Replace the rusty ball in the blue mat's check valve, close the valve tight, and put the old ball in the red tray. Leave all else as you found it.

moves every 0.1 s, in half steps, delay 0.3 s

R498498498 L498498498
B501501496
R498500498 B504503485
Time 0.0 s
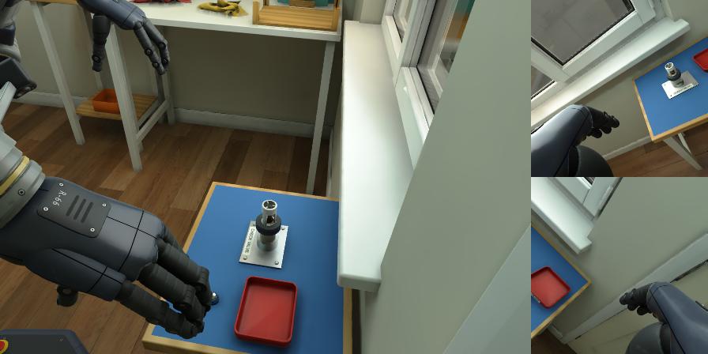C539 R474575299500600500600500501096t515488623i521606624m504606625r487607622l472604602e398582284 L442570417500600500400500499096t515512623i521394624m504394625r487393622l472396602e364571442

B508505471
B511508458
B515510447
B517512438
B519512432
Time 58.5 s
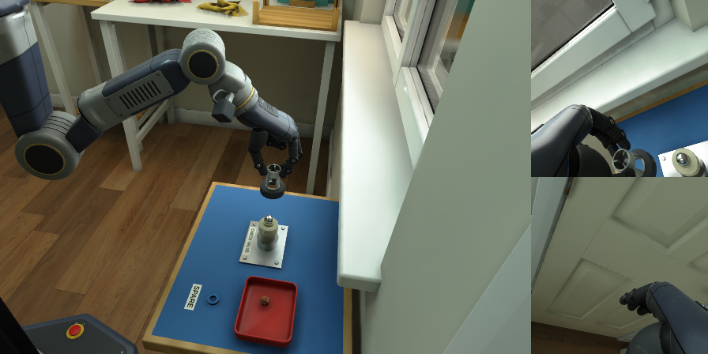C539 R458575246500600500587500450096t515488623i521606624m504606625r487607622l472604602e386582272 L509605384500600500400500492019t516470624i524436625m506436625r490459556l478459551e415591382

hold
L498500498
hold
hold
L500508500
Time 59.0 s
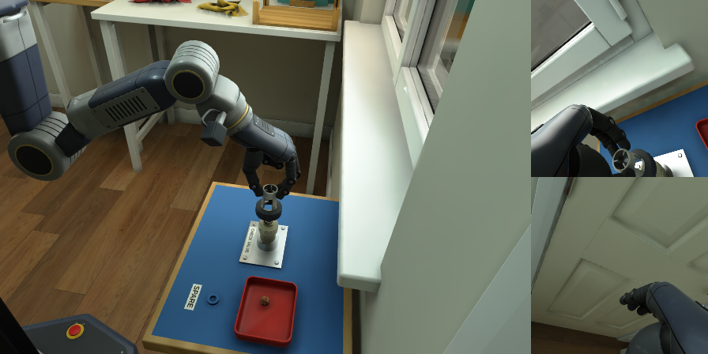C539 R458575246500600500587500450096t515488623i521606624m504606625r487607622l472604602e386582272 L507605372500600500400500492019t516470624i524436625m506436625r490457556l478458550e413591381

L500518500
L498522500
L498522500
L498522500
L498522500
L498518500
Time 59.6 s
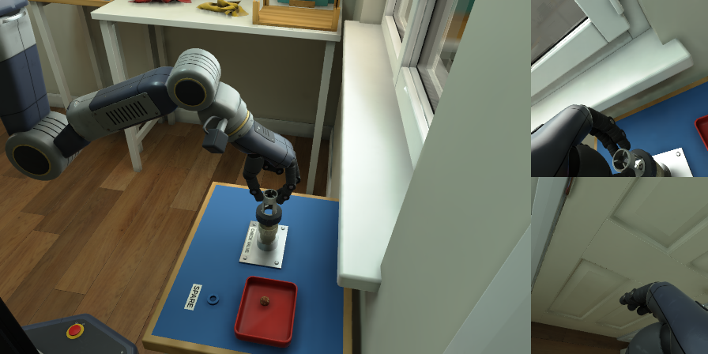C539 R458575246500600500587500450096t515488623i521606624m504606625r487607622l472604602e386582272 L507609372500600500400500492019t516470624i524436625m506436625r490457556l478458550e412592382

L498512500
L498506500
hold
hold
hold
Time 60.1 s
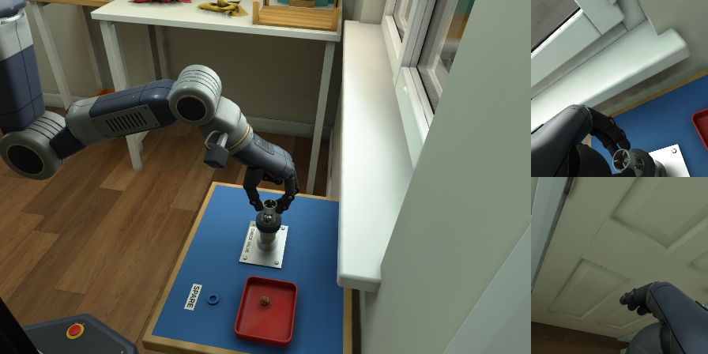C539 R458575246500600500587500450096t515488623i521606624m504606625r487607622l472604602e386582272 L507615372500600500400500492019t516470624i524436625m506436625r490457556l478458550e410592382

Lt500492498i499504499m500504499
Lt500501500i500501500m500501500
Lt500501500i500498500m500499500
L498498502500494500500t500502500i500497500m500497500
L498500500500460500500t500503500i500496500m500496500
L498500498500422500500t500508500i500492500m500491500r500501502l500501501
L500498498500404500500t500515500i500486500m500485500r501503503l501502505
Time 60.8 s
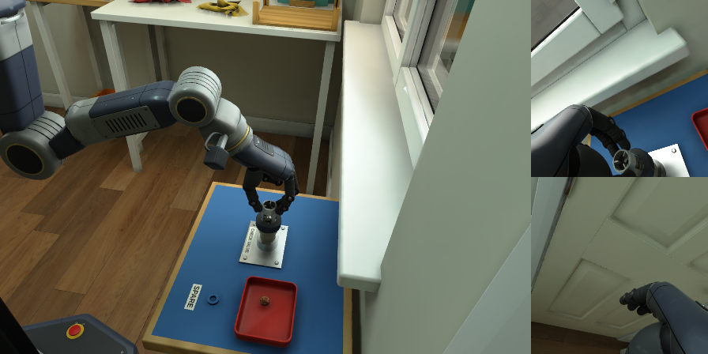C539 R458575246500600500587500450096t515488623i521606624m504606625r487607622l472604602e386582272 L507615372500600500400500492022t516472624i524435625m506435626r490457556l478458550e409592382

L500498500500398500500r500502506l500501504e570492483
L500498500500396500500r500501504l501502504
L499498504502396500500i499497500r500500503l501501504
L498506500502420502500r500500502l501501504
L498518500500450502500r500500502
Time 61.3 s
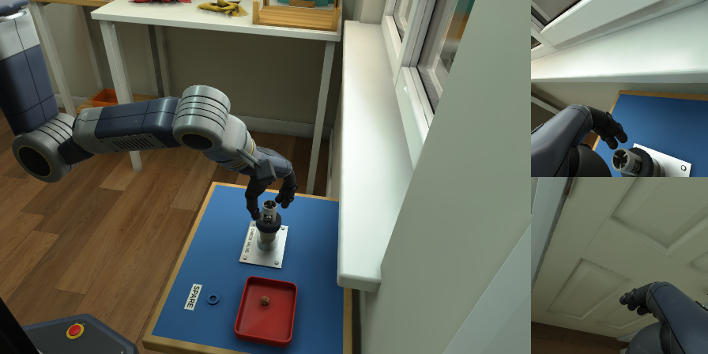C539 R458575246500600500587500450096t515488623i521606624m504606625r487607622l472604602e386582272 L507615372500600499428499430049t516485624i524421625m507420626r490460559l478460554e418591380

L496526501500470500500r500500502l500500502
L496530501500482500500r500500502
L498526500500490500500r500500502
L498520500r500500502
L498510500
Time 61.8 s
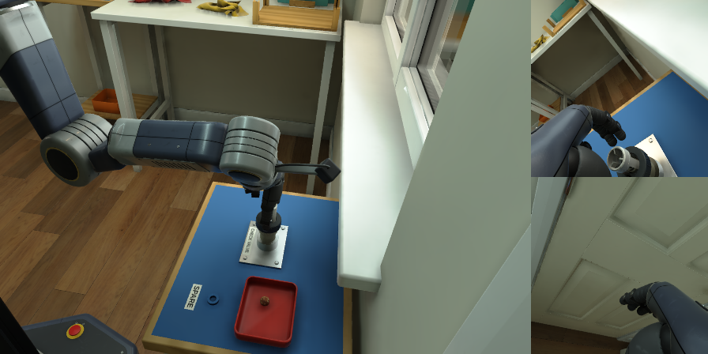C539 R458575246500600500587500450096t515488623i521606624m504606625r487607622l472604602e386582272 L507619372500600501485501401055t516488624i523419625m506418626r490460563l479461559e432587373

hold
hold
Lt499497500i500502500m500503499
L498500500500502500500t499495500i500505500m500506499
Lt500495500m500505500
L498500502500502500500t500496500i500505500m500505500
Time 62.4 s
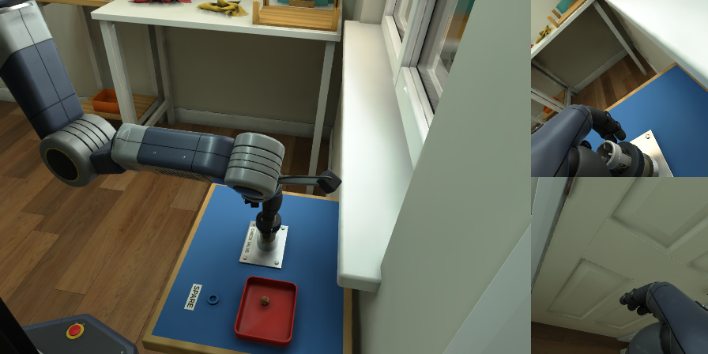C539 R458575246500600500587500450096t515488623i521606624m504606625r487607622l472604602e386582272 L507623372500600501489501401055t515488624i523419625m506418626r490460566l479461559e432587372

L498498502500504500500t500496500i500505500m500504500
L498498500500512500500t500501500i501500500m499500500
L498500500500532500500t501489499i500504500m500504499r500500499l500500499
L498500500498556500500t502474494i499511498m500511497r500500497l501500498
L496498501498580500500t503462488i498518495m500517494l501500497
